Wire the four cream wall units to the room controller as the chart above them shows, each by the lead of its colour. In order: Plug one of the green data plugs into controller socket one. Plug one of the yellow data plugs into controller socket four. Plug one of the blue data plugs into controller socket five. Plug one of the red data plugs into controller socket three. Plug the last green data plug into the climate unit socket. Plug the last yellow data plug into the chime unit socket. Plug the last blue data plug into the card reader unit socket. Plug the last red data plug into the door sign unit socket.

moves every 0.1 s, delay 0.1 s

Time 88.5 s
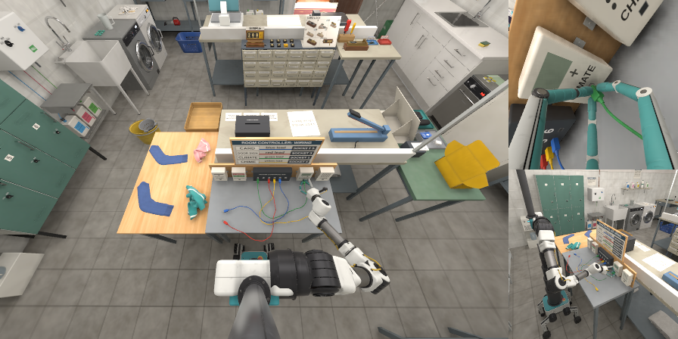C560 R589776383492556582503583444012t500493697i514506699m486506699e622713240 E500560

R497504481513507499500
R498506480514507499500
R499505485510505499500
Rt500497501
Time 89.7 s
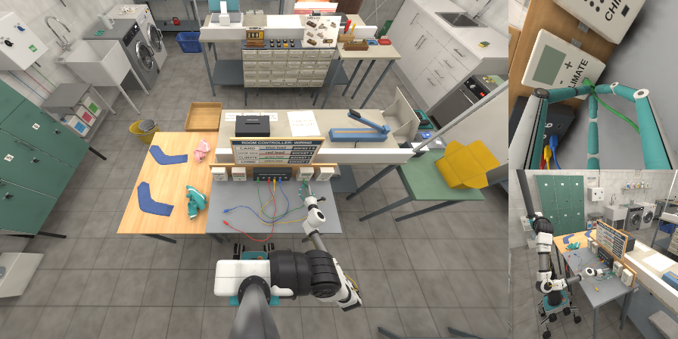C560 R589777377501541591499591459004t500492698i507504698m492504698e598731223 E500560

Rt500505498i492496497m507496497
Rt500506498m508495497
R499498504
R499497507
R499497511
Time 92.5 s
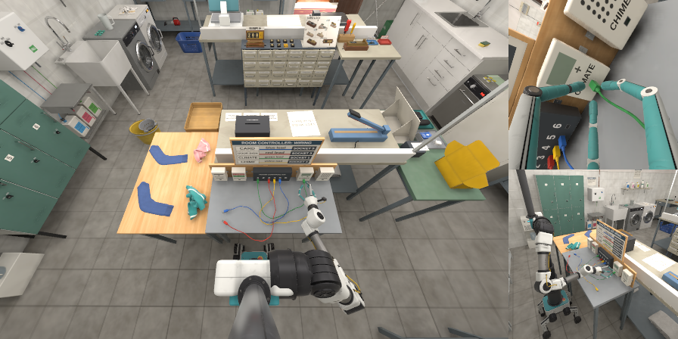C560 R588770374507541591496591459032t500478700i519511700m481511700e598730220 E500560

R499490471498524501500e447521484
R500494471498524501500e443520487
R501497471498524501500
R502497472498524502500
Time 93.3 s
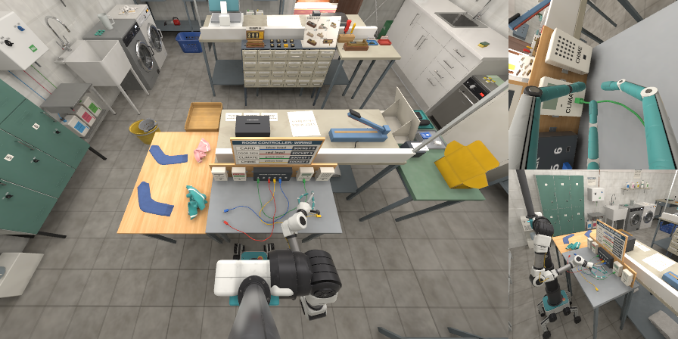C560 R593766353552547571469588465031t500478700i519511700m481511700e562742213 E500560

R505500474498524501500
R505499474498524502500
R505501474498524502500
R505502474498523502500
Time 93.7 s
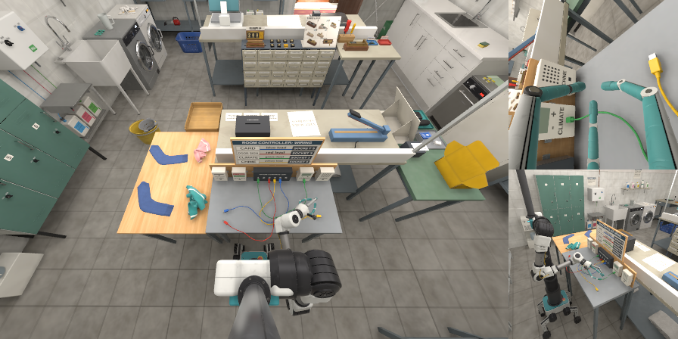C560 R597766341571550549457586475031t500478700i519511700m481511700e543745218 E500560

R506505475498524501500
R506508477498524501500
R505514480498524501500
R505519484498523502500e485503529
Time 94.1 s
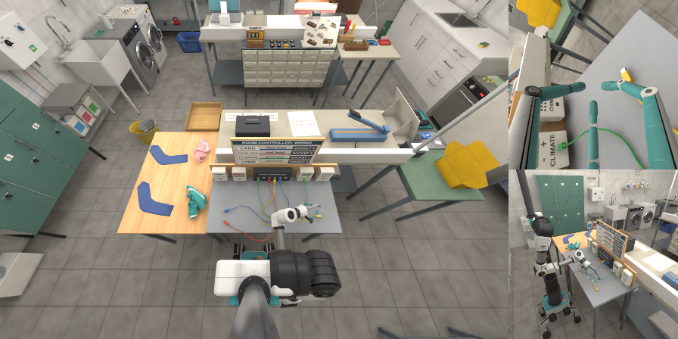C560 R600768332580552529450585485031t500478700i519511700m481511700e535746224 E500560

R506522488498520502500e499505528
R507523492498517501500e505505525
R508521495499511501500
R506517497
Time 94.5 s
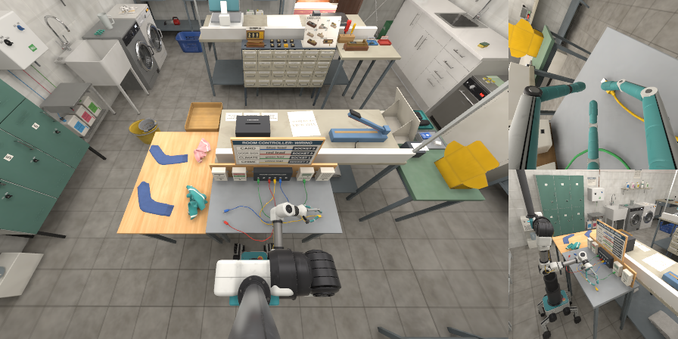C560 R603777325584554505446584497031t500478700i519511700m481511700e532747234 E500560

R504510497
hold
hold
R499499500
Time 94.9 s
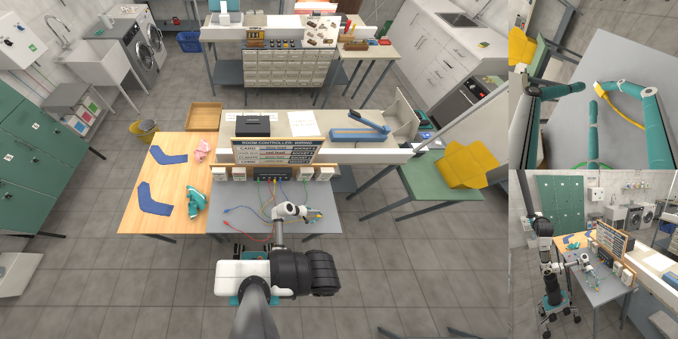C560 R605781325584555502445584499031t500478700i519511700m481511700e533747235 E500560

hold
hold
R501503500500503500500
R503507500500505500500
R506512500500506500500
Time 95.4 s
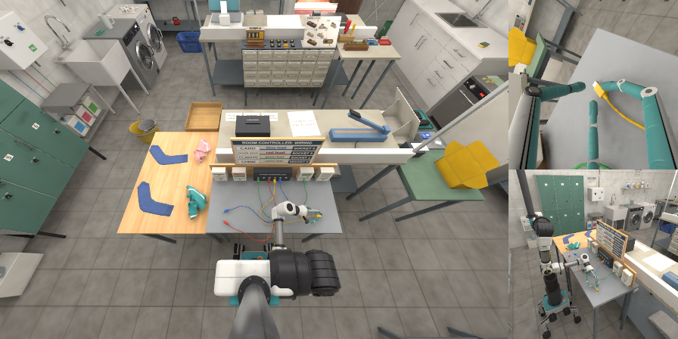C560 R605782325584555500445584500031t500478700i519511700m481511700e533748236 E500560

R506513499
R505512499500502500500
R502508499500501500500
R501505499
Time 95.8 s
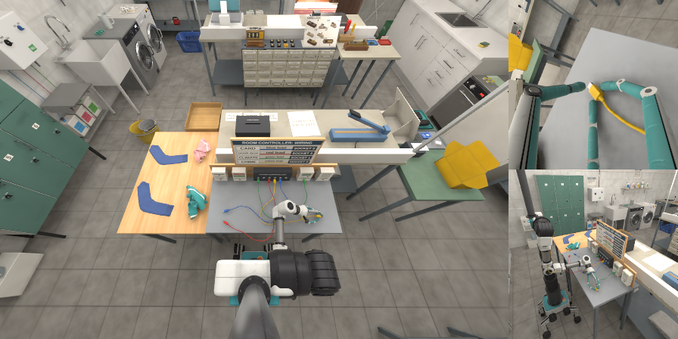C560 R607786325584555497446584502029t500478700i519509699m482509699e533748238 E500560

hold
Ri500504501m499504501
Rt500503500i497503501m502503501
Rt500509500i492500501m507499501
Ri493500501
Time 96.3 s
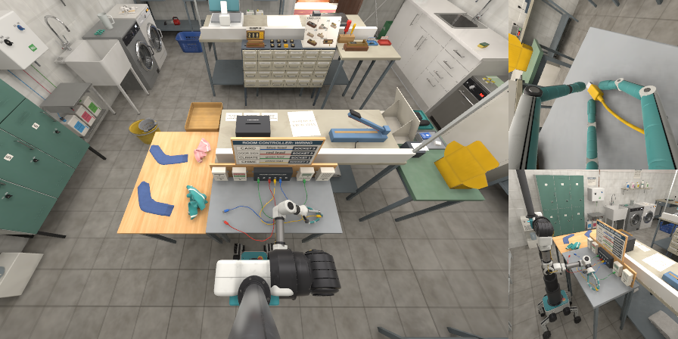C560 R608787325584555497445584503027t500479700i518507699m482507699e534748239 E500560

Rt500507498i490498497m510498497
Rt500513494i481492492m519492492
Rt500520491i471486486m529487486
Rt500519492i469486485m530486486
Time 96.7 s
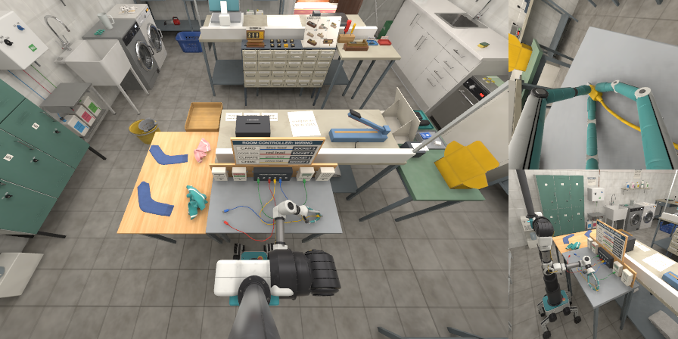C560 R608787325584555496445584502010t500491697i512503699m488504698e534748239 E500560

Rt500517494m530487486
Rt500516494
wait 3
R498494500i469488485m531488486
R497488500
R496479501500496500500
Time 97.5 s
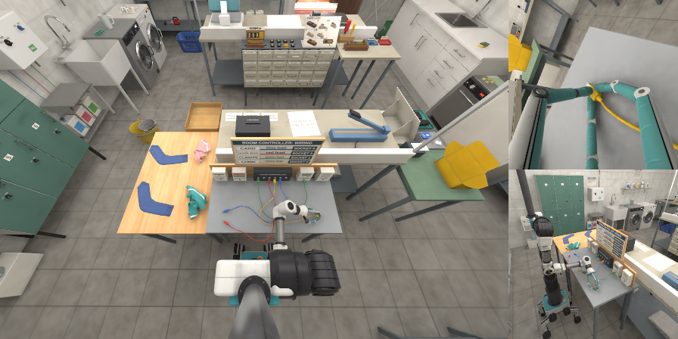C560 R608787325584555496445584502007t500493696i511503698m489503698e534748239 E500560

R497474502500491499500
R499472503500485499500
R501472503500481499500
R504473505500479500500t500514495i468488485m531488485
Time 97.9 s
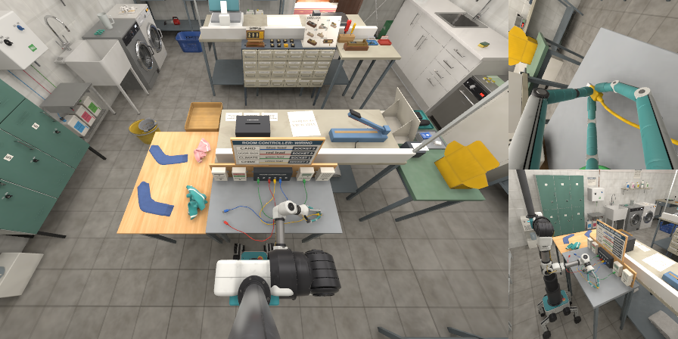C560 R607778326584555506446584496007t500494696i511503698m489503698e536747232 E500560

R505474508500478500500
R508478512501478500500
R509482516501477499500
R511486518500478499500
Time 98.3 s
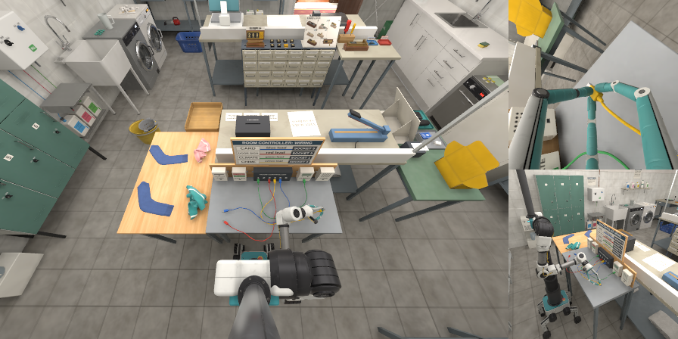C560 R609771331579555526448584483007t500494696i511503698m489503698e543747224 E500560

R512489520500478500500
R513492521500478500500i467489485m532488485
R513494522501477500500
R513496522501477500500
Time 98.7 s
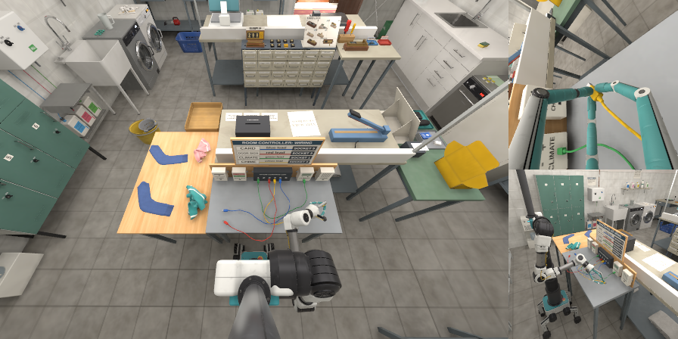C560 R613767339570555546455584469007t500494696i511503698m489504698e557745218 E500560

R513497522500477500500
R513498522500478500500
R513499523500478500500t500513495i467488484m533489485
R514500523500478500500e557474495
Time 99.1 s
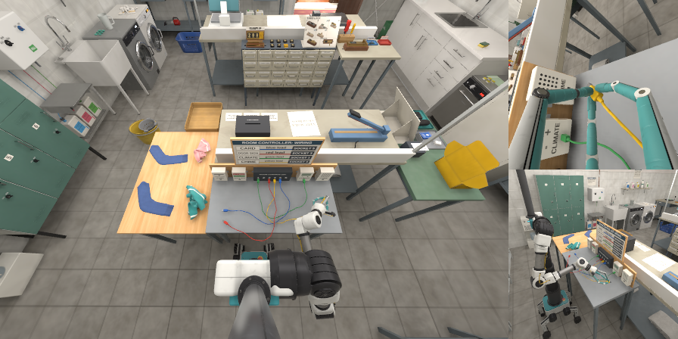C560 R617766350552554566467584457007t500494696i511504698m488504698e580737213 E500560

R514501523500477500500e558470498
R514502524500477500500e559466502
R513503524500478500500
R512506524500478500500
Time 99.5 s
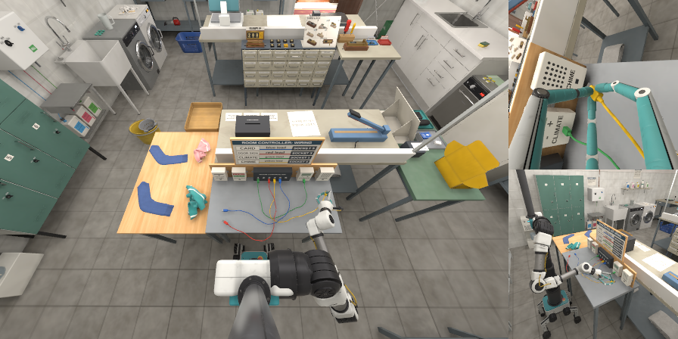C560 R620767358535554576478584450007t500494696i511504698m489504698e595729213 E500560

R511508523500478501500t500512495i466489484m533490484
R510511522500478501500
R509511522500479500500
R506512524500485500500t500512496i467490485m533491485
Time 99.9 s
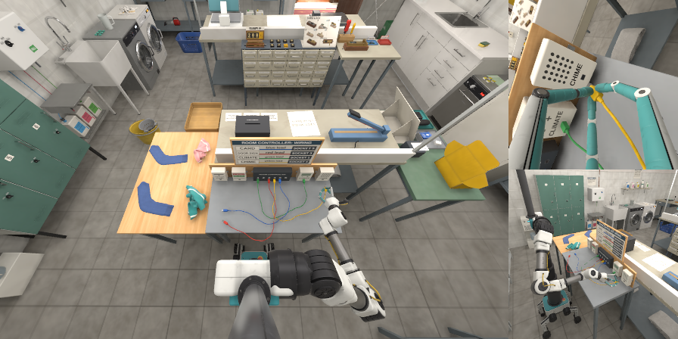C560 R622771367513555583492584446007t500494696i511504698m488504698e614715218 E500560

R504510526500491500500
R501509522500496500500
R500505516t500511496
R499502508i467489484
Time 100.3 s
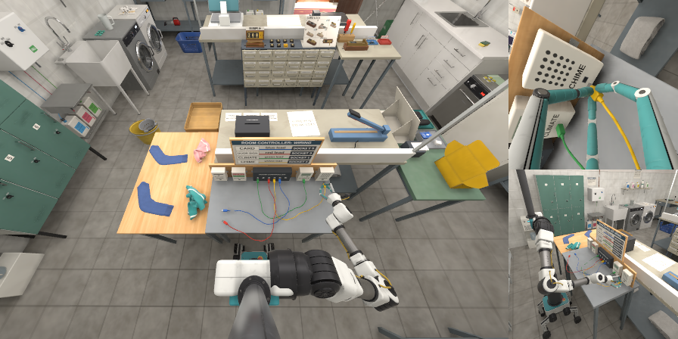C560 R623775376501554584500584446007t500494696i511504698m489504698e622709228 E500560

Rm534490485
hold
hold
R498498500499499501500t500510496
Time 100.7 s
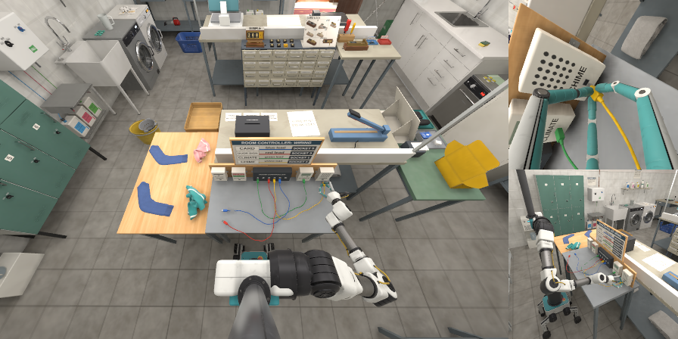C560 R623776378501554584500584446007t500494696i511504698m489504698e623710230 E500560

R499498502497499501500i466490484
R499498504496498502500m534491484
R499499505496498502500
R499498506
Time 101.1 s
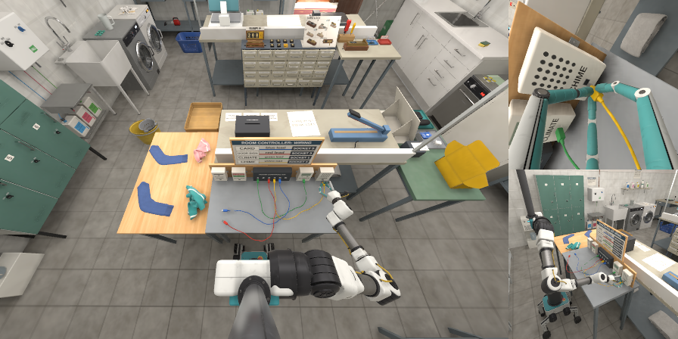C560 R623776379499557582500582443007t500494696i511504698m488504698e625706233 E500560

R499498507t500510497
R499498506
R500498506
R499498506t500509497
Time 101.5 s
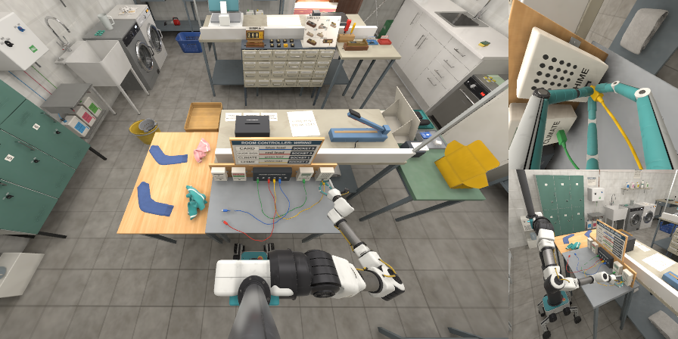C560 R623776382497558581499581442007t500495697i511505698m489506698e628703237 E500560

R499499507
R498498507
Ri464490483m532486484
Rt500506498
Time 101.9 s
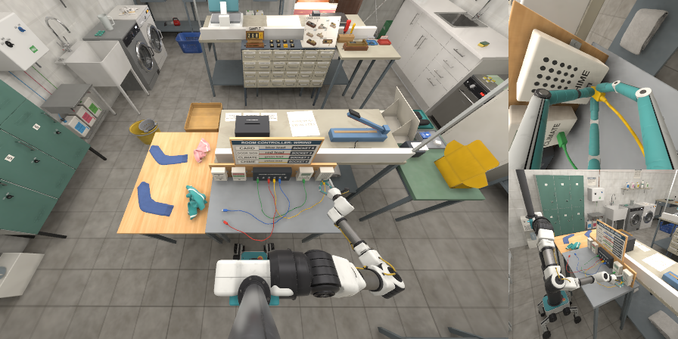C560 R624776383497559581499581441007t500496696i512505699m490509698e628703239 E500560

Ri463491484m531484485
Ri463491483
R497499504
R497499502i463492483
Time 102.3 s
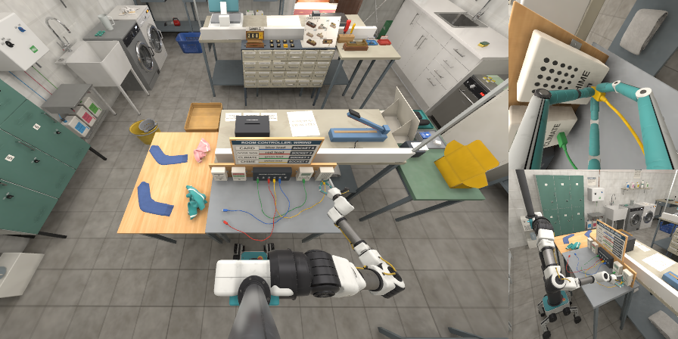C560 R623776383497559581499581441007t500496696i512505698m490509698e628703239 E500560

R498499498i462492483m531484485
R498499495
R498499492t500506498
R498499489m533487484e498502490
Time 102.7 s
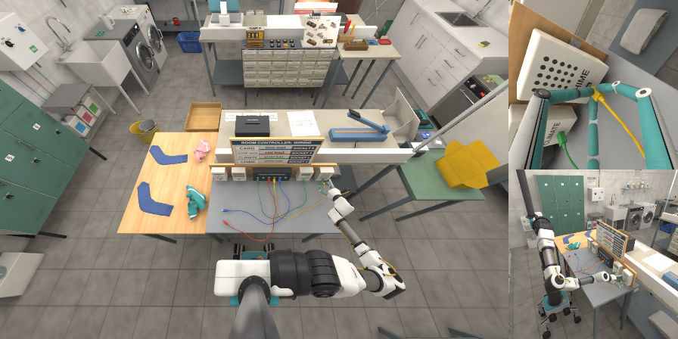C560 R623776381497558581499581442007t500495697i510507698m488504698e628703236 E500560

R498499488i465484482m538492483
R499498491t500512494i482474488m524498491
Rt500515493i483472488m525499492
hold
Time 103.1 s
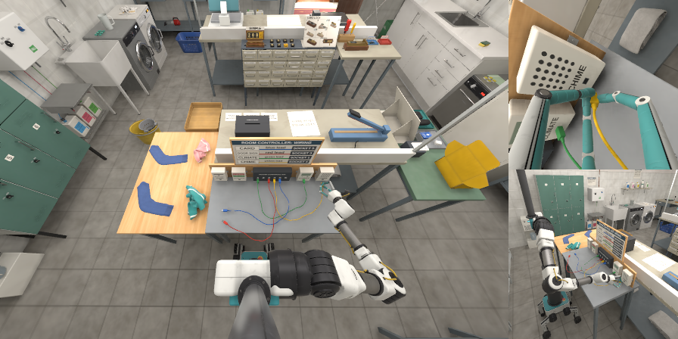C560 R623776378497558581499581442006t500498695i498513696m493489693e627703233 E500560

hold
Rt500500502i494483495m508512503
Rt500485508i513501505m483518512
Rt500485507i516501505m481522512
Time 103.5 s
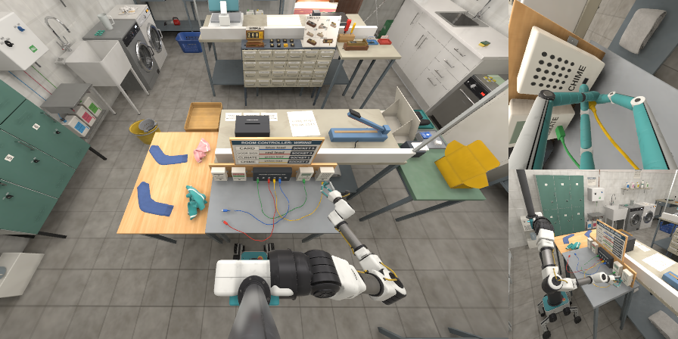C560 R623776378497558581499581442012t500506693i492510696m503481690e627703233 E500560

Ri516499504m482523510
Rt500494502i508494501m498509502
Ri501494500m506503499
Rt500497500i500498499m506502498
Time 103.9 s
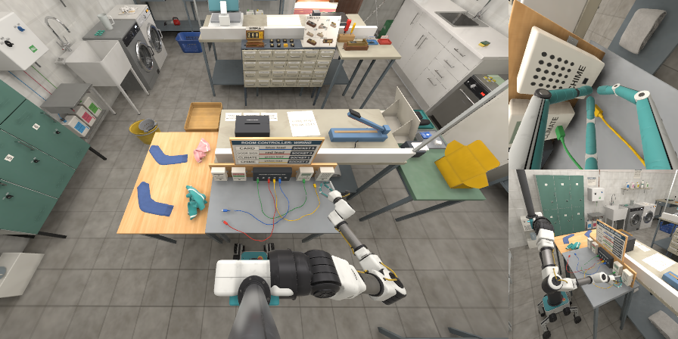C560 R623776378497558581499581442011t500492699i510508700m485503701e627703233 E500560

R497499499t500492500i504503499m498505499
R495499498t500488500i510506500m491506500
R492500497501499499500
R488501495501498499500
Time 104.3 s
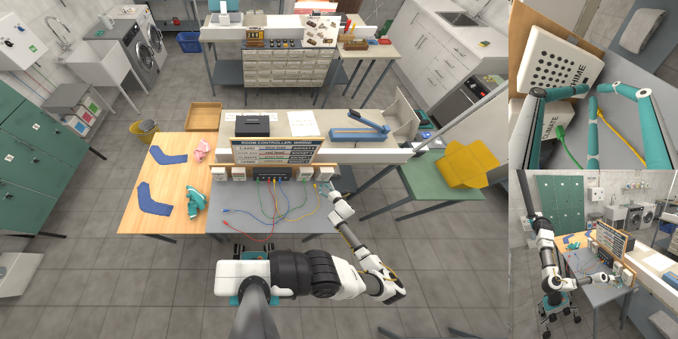C560 R623776378497558581499581442020t500483699i514508699m486508700e627703233 E500560

R485502495502497499500
R484503496502497500500
R484504497502497500500
R484505498502497500500
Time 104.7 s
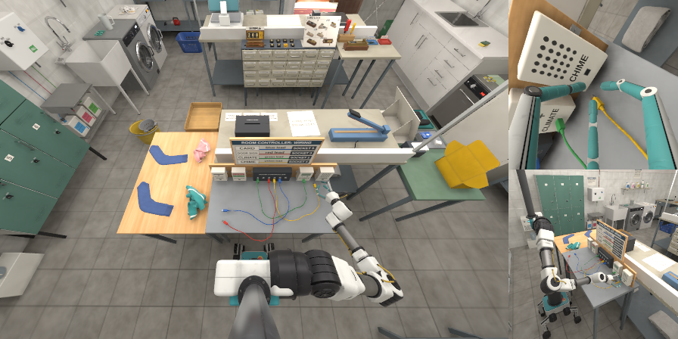C560 R618777377495557582502582443030t500479699i519511700m482511700e625707231 E500560

R484506498502497499500
R485506499502497499500
R488505499501497499500
R491504500
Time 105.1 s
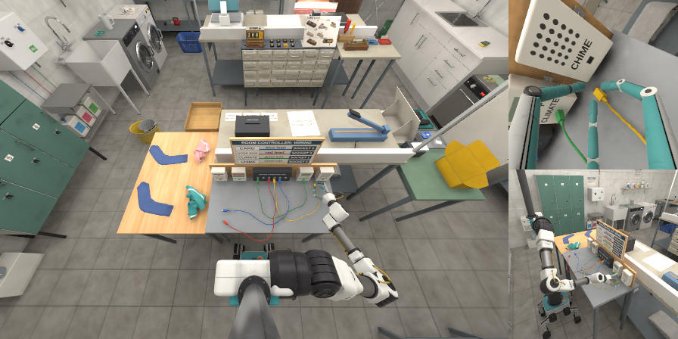C560 R612780376492555583505583445030t500479699i519511700m481511700e622710230 E500560

hold
R497501499501499500500
hold
hold
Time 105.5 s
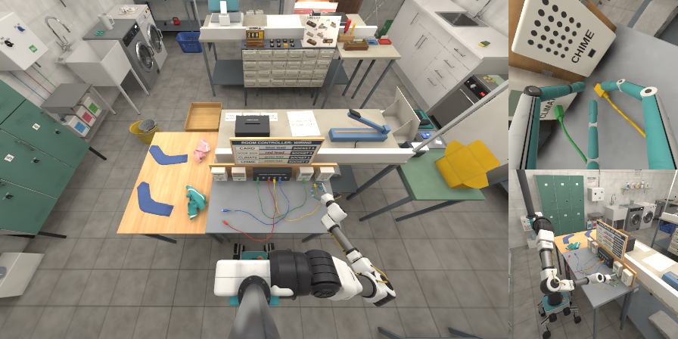C560 R611781377491555583506584446030t500479699i519511700m481511700e622711230 E500560

hold
R499503502500501500500
R499507505
R499511507500502500500
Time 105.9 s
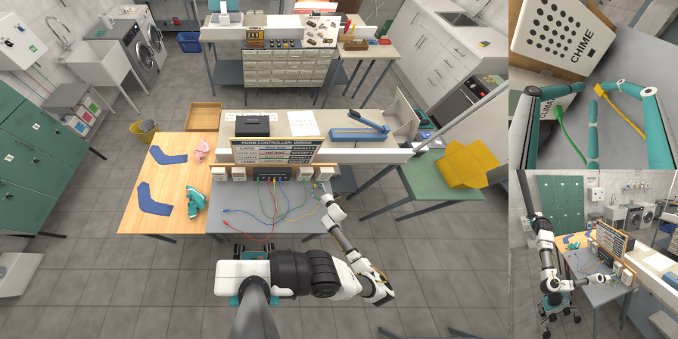C560 R611782377491554583506584446030t500479699i519511700m481511700e621711230 E500560

R499513507
R498512505
R498508503
R499504501
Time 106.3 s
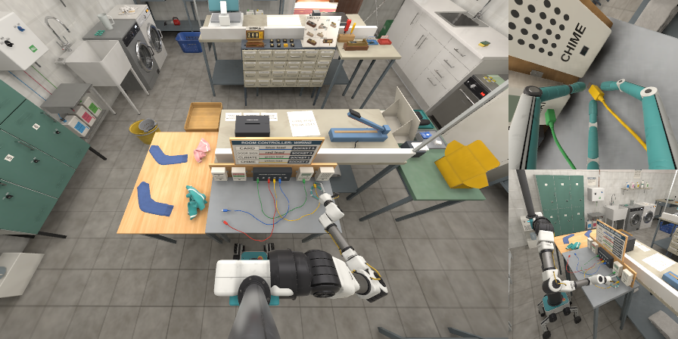C560 R611786380493554584505584446029t500479699i519509699m482509700e618716233 E500560

Ri500502500
Rm499503500
Rt500502500i497501500m503501500
Rt500508500i492498500m508498500
Rt500512500i490497500m511497500
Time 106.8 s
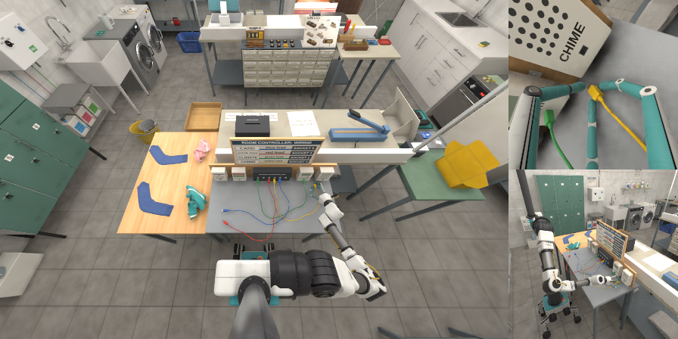C560 R611787380493554584505584446027t500479699i518508699m482508699e618716234 E500560

Rt500503499i496500499m504500499
Rt500507496i488495495m512495495
Rt500514493i477489489m523489489
Rt500519492i471486486m529486486
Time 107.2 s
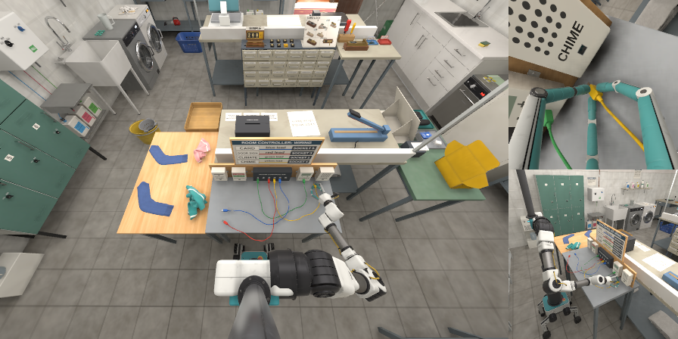C560 R611787380493554584505584446010t500491697i512504698m488504698e618716234 E500560

Rm529487486
Rt500514495i471487487
Rt500513495m529487486
hold
Rm530488486
hold
Ri471488486
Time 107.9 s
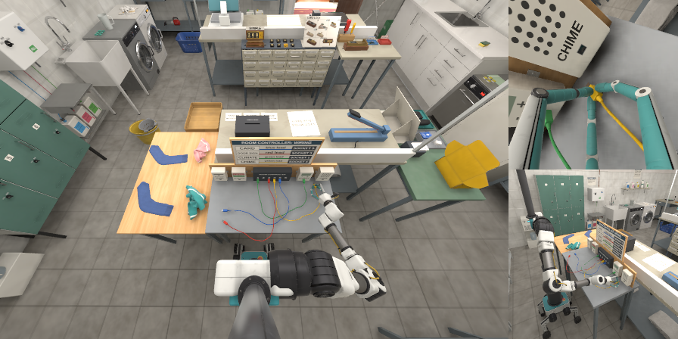C560 R611787380493554584505584446007t500494695i511503698m489503698e618716234 E500560

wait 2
R499493498
R500487496
R504476491500502500500i470489486
R509467486500504500500e510482482
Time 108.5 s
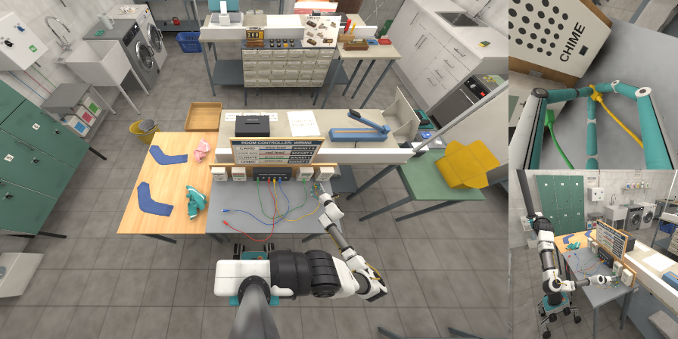C560 R611785379493554584505584446007t500494695i511503698m489503698e620714232 E500560

R519465480500505500500e511478477
R526468480500506500500t500512496m531489486e511478479
R526483493500505500500e508488493
R520498508500504500500
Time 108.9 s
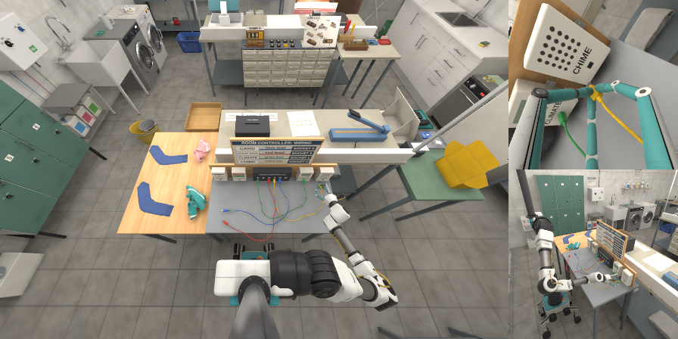C560 R618775374497555584502584445007t500494695i511504698m489503698e623709226 E500560

R512506516
R505506514500502500500
R501502508
Ri469489486
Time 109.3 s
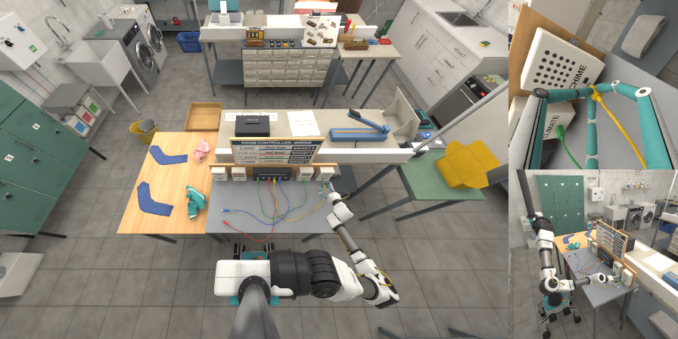C560 R623775377500555584500584445007t500494696i511504698m489504698e623709229 E500560

hold
Rm532489486
hold
hold
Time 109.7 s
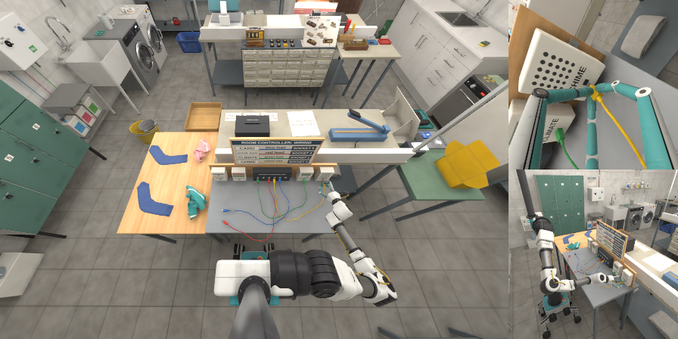C560 R623776378501555584499584445007t500494696i511504698m489504698e622710230 E500560

R499499500499498500500
R499499502498497500500i469490486m532490485
R500498504498496501500
R500499504498496501500
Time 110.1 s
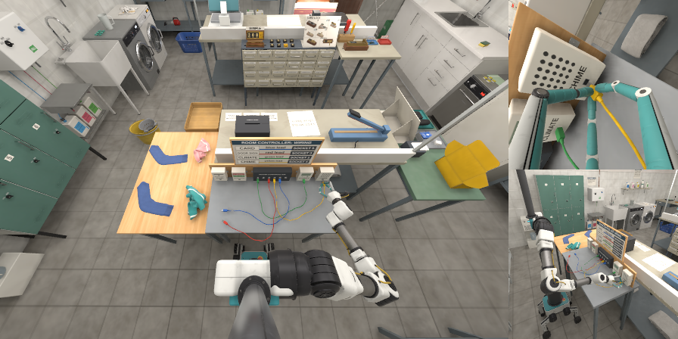C560 R624776379499555583500583445007t500494696i511504698m489504698e624708231 E500560

R500498505t500511496i468489486m533489485
R499498505
R499498506i468490485m533490485
R499499506499500500500
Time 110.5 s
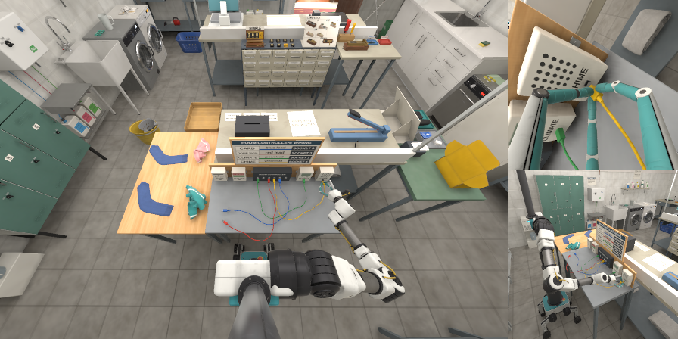C560 R623776380496557582501582443007t500495696i511504698m489504698e627704235 E500560

R499498506t500510496
R499498506
Rm532490485
Ri468490486
